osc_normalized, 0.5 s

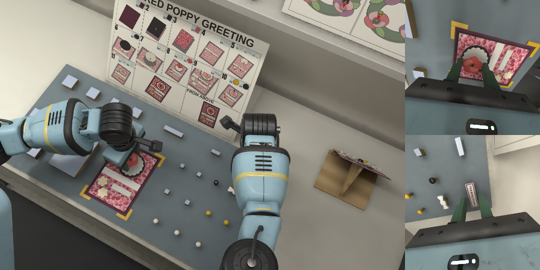R 623 -275 50, -1 0 -100, 100 0 -1, 28. L 494 4 42, 0 0 -100, -100 0 0, 43. Base. Camera 211 -362 1107, 37 20 -91, 48 -88 0

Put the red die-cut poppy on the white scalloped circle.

[0.003, -0.002, 0.001, 0.000, 0.000, 0.000, 0.50, -0.018, -0.022, -0.037, 0.000, 0.000, 0.000, 0.22, 0.000, 0.000, 0.000]
